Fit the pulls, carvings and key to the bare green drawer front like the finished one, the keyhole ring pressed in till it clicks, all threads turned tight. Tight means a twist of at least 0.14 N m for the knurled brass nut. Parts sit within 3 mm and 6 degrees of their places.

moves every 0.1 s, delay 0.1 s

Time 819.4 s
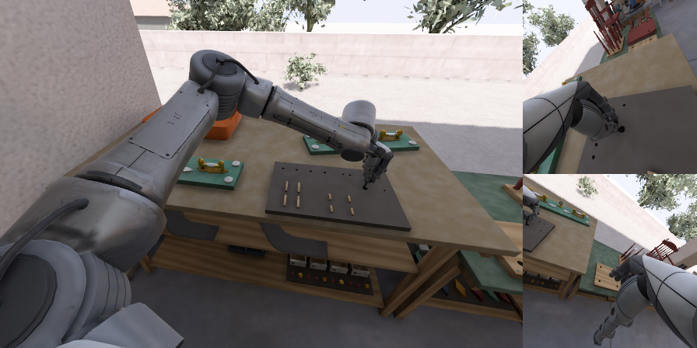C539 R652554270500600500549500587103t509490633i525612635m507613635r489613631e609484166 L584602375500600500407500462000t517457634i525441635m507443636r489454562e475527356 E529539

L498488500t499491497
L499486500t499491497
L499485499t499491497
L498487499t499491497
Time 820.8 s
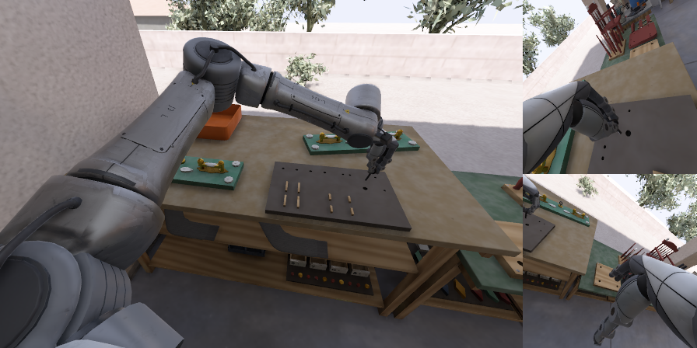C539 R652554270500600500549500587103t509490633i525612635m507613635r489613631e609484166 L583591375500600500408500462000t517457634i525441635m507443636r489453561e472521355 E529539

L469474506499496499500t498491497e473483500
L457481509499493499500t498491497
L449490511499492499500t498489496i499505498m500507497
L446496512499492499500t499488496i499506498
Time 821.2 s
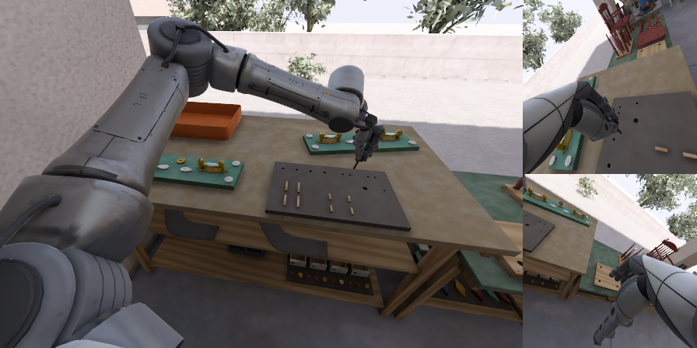C539 R652554270500600500549500587103t509490633i525612635m507613635r489613631e609484166 L567583379502600500411502454000t517457634i525441635m507443636r489453561e456515355 E529539

L446499512498492499500t499487495m499508496e454498498
L446500511498492500500t499487496e454497495
L446499511499492500500t498487496e455499493
L446500511499492499500t498487496e456502492
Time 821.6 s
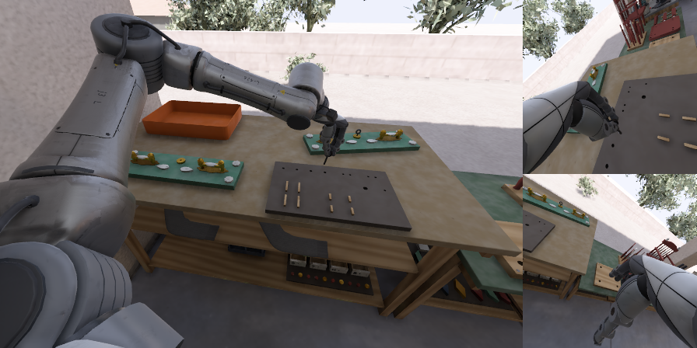C539 R652554270500600500549500587103t509490633i525612635m507613635r489613631e609484166 L544583384504600498418502443000t517457634i525441635m506443636r489453561e435514353 E529539

L446500511499492499500t498487495e456502489
L447500511499493499500t498487495e458502487
L446500511499493499500t498490496i499505498m500506497e459502485
L447499511499492499500t498489496m500507497
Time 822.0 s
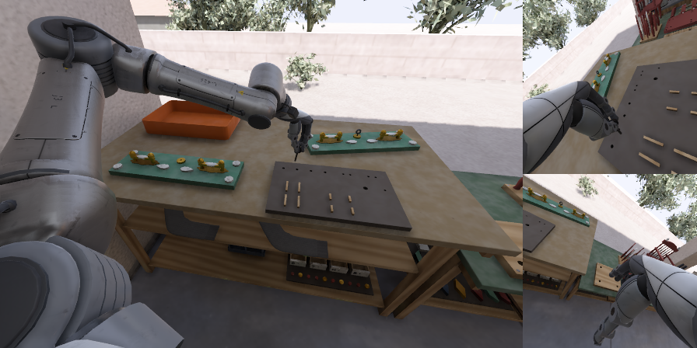C539 R652554270500600500549500587103t509490633i525612635m507613635r489613631e609484166 L522583389507600498425503434000t517457634i525441635m507443636r489453561e415515347 E529539

L447499511499492499500t497492497i500504498m500505497
L447500511499492499500t497492497i500503499
L447500511499492499500t497491497
L447499511499492499500t497491497
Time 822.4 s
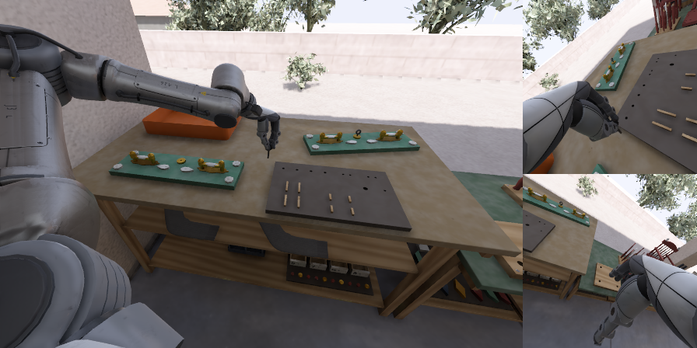C539 R652554270500600500549500587103t509490633i525612635m507613635r489613631e609484166 L499583394509600497433504426000t517457634i526441635m507443635r489453561e398517338 E529539

L448499511499492499500t497491497
L448499511500492499500t497491497
L447499511500492499500t497491497
L447499511500492499500t497491497
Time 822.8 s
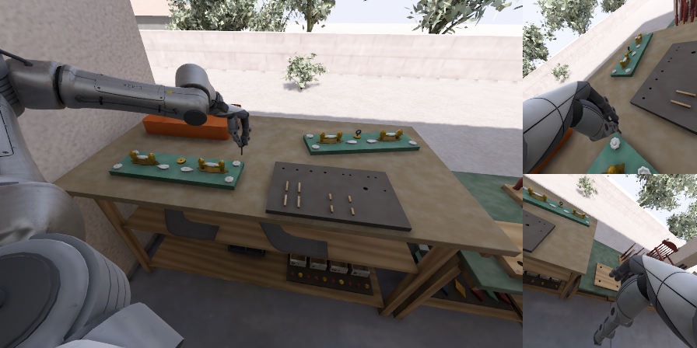C539 R652554270500600500549500587103t509490633i525612635m507613635r489613631e610484166 L477583399512599498443505418000t517457634i526441635m507443635r489453561e385519327 E529539

L447499511499492499500t497491497
L448499511499492499500t497491497
L448499510500492499500t497491497
L448499510500492499500t497491497
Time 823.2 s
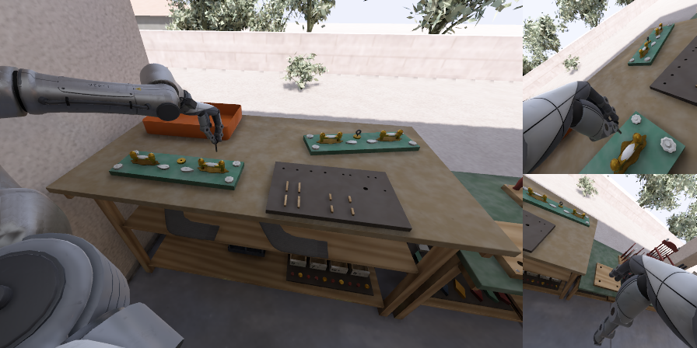C539 R652554270500600500549500587103t509490633i525612635m507613635r489613631e610484166 L454583405514599499453506412000t517457634i526441635m507443635r489453561e377520317 E529539

L448499511500492499500t497491497
L447502511500492499500t498491497
L450506510500492499500t498489496i499504498m499506497
L454511509500492499500t498488496i498505498m499507497
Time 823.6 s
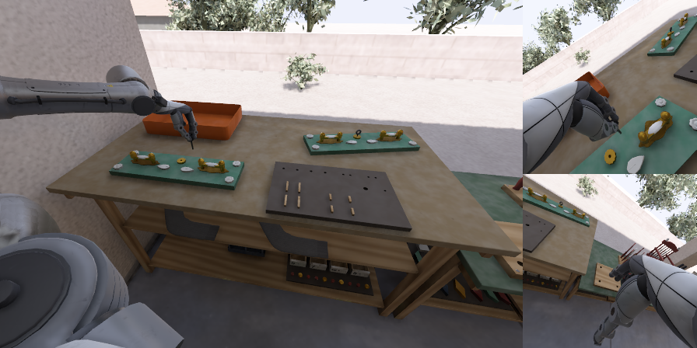C539 R652554270500600500549500587103t509490633i525612635m507613635r489613631e610484167 L432585410517599500464506407000t517457634i526441635m507443635r489453561e372521309 E529539

L466516506500494500500t498487495
L481519503t498487495
L493516500501499500500t498488496i499506498
L499511499t497493497i500504498m500505497
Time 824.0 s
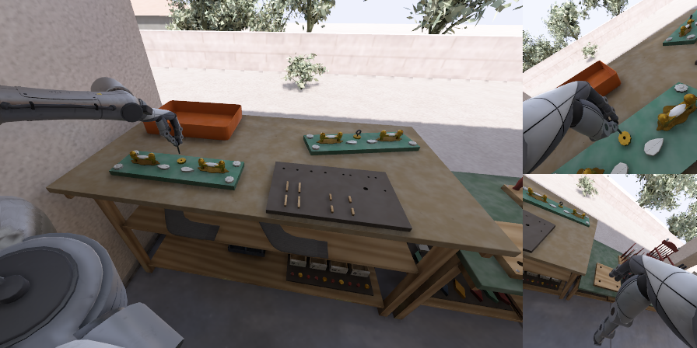C539 R652554270500600500549500587103t509490633i525612635m507613635r489613631e610484166 L422592412517598501469507405000t517456634i525441635m507443636r489453561e372521309 E529539

L500506499t497493497
Lt497492497
L500500499t497491498i499503500
Lt497491498
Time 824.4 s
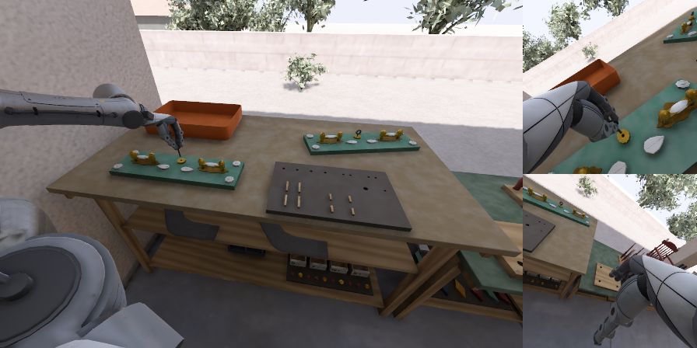C539 R652554270500600500549500587103t509490633i525612635m507613635r489613631e610484166 L422594412517598502469507405000t517457634i526441635m507443635r489453561e372522309 E529539

Lt497491497i499503499
Lt497492497i499504498
Lt497492497
Lt497492497
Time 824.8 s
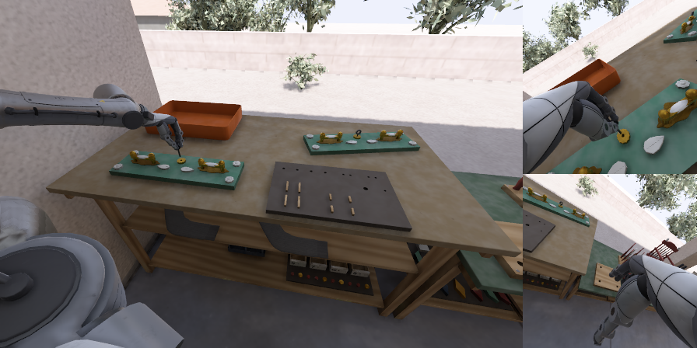C539 R652554270500600500549500587103t509490633i525612635m507613635r489613631e610484167 L422594412517598502469507405000t517457634i526441635m507443635r489453561e372522309 E529539

Lt497491497
L502498498t497491497
Lt497492497
Lt497492497
Lt497492497
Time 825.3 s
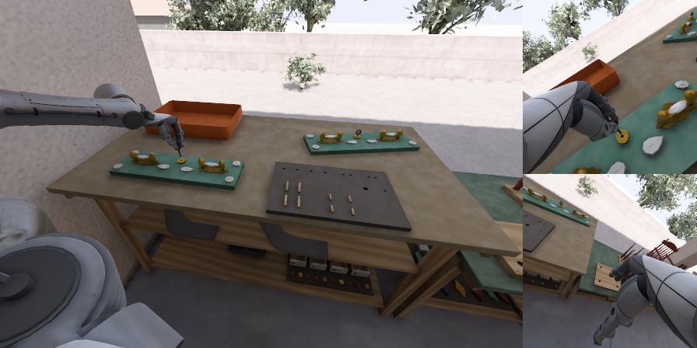C539 R652554270500600500549500587103t509490633i525612635m507613635r489613631e610484167 L423594412517599502469507405000t517457634i526441635m507443635r489453561e372522309 E529539

Lt497491497
Lt497491497
Lt497491497
Lt497492497
Lt497492497
Lt497491497
Lt497491497m499505498
L500500498500499500500t497491497
L500501498500497500500t497492498
L499503499500496500500t497492498
L499504499500496500500t497491497
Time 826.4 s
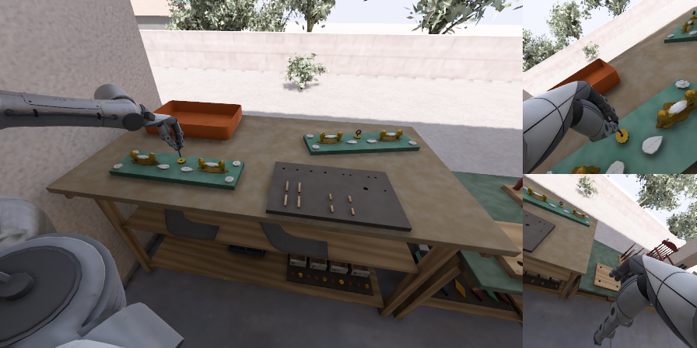C539 R652554270500600500549500587103t509490633i525612635m507613635r489613631e610484167 L423595411517599502472507404000t517457634i525441635m507443636r489453561e372522309 E529539

L500504499500497500500t497491497
L500502498t497491497
L500501498t497492497
L500500499t496492497
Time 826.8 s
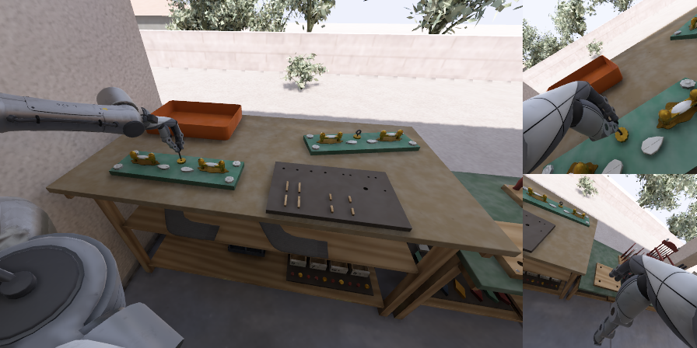C539 R652554270500600500549500587103t509490633i525612635m507613635r489613631e610484166 L422597411517599502475507403000t517457634i526441635m507443636r489453561e372522309 E529539

Lt496492497
Lt496492497
Lt496491497
Lt496491497
Lt496491497
Lt496492497
L500499499t496492497
L500500499t496491497
L500501499t496491497
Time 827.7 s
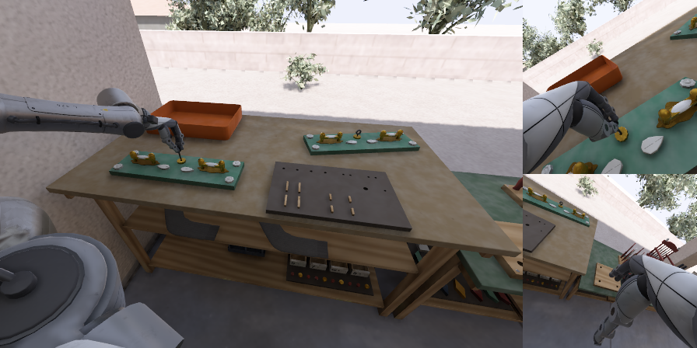C539 R652554270500600500549500587103t509490633i525612635m507613635r489613631e610484167 L422597412517599503475507403000t517457634i526441635m507443636r489453561e372522309 E529539

Lt496491497
L500500499t496492497
L500501499t496492497
Lt496491497
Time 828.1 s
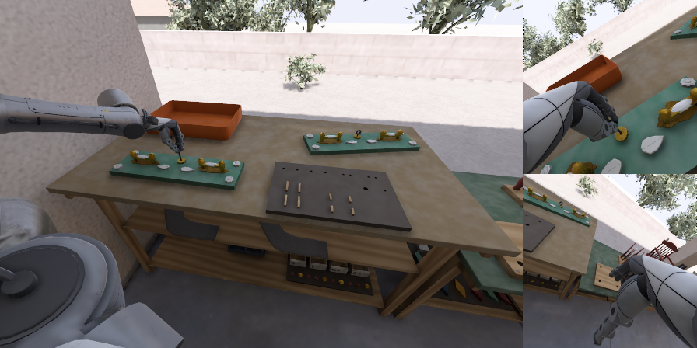C539 R652554270500600500549500587103t509490633i525612635m507613635r489613631e610484167 L422598412517599502475507403000t517457634i526441635m507443636r489453561e372522309 E529539

L500501499t496491497
L501501498t496491497
L500502498500499500500t496492497
L500504499t496490497m500506497
